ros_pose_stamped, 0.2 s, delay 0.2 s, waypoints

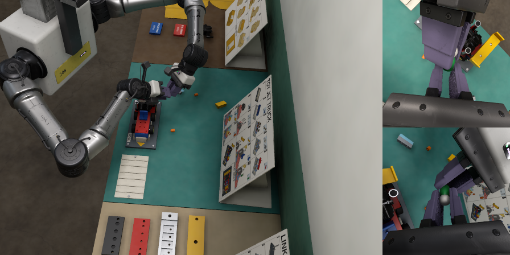R 457 76 978, 40 72 -57, 68 18 71, 15. L 466 111 967, -29 -50 -82, -87 50 0, 15. Base. Camera 1046 -914 2194, -27 57 -78, 88 48 5
right_pose: {position: {x: 0.4573, y: 0.0760, z: 0.9783}, orientation: {x: -0.442, y: -0.768, z: -0.464, w: 0.005}}
right_gripper: {position: 0.0146}
left_pose: {position: {x: 0.4658, y: 0.1106, z: 0.9668}, orientation: {x: 0.477, y: -0.826, z: 0.150, w: 0.262}}
left_gripper: {position: 0.0149}
base: {forward: 0.0000, left: 0.0000, turn_left: 0.000}

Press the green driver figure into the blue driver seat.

right_pose: {position: {x: 0.4573, y: 0.0754, z: 0.9789}, orientation: {x: -0.445, y: -0.770, z: -0.458, w: 0.000}}
right_gripper: {position: 0.0068}
left_pose: {position: {x: 0.4655, y: 0.1104, z: 0.9674}, orientation: {x: 0.475, y: -0.828, z: 0.147, w: 0.260}}
left_gripper: {position: 0.0299}
base: {forward: 0.0002, left: -0.0004, turn_left: 0.000}
